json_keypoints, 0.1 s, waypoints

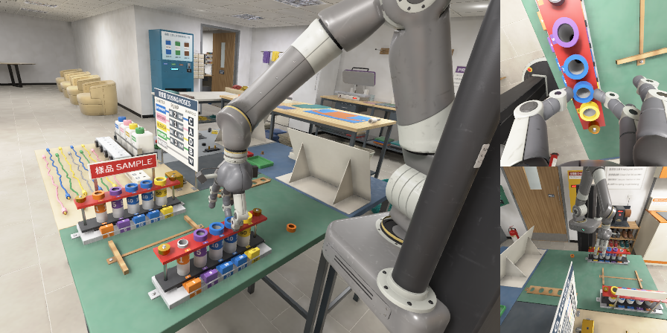R 319 350 939, 0 0 -100, 100 6 0, 33, tips 0 -30 175, 30 95 176, 0 27 177, -30 95 176. Base. Camera -275 549 1347, 86 -35 -37, -35 -94 8
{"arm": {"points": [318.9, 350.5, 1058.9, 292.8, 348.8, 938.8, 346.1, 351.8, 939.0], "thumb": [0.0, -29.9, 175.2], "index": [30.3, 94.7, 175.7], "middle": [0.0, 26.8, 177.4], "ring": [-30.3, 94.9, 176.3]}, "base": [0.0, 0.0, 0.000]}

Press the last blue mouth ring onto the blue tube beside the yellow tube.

{"arm": {"points": [318.9, 350.4, 1054.9, 300.0, 349.1, 934.8, 338.8, 351.3, 935.0], "thumb": [0.0, -17.6, 171.6], "index": [30.3, 94.4, 175.9], "middle": [0.0, 7.4, 170.8], "ring": [-30.3, 95.4, 176.0]}, "base": [-0.8, 0.1, 0.000]}
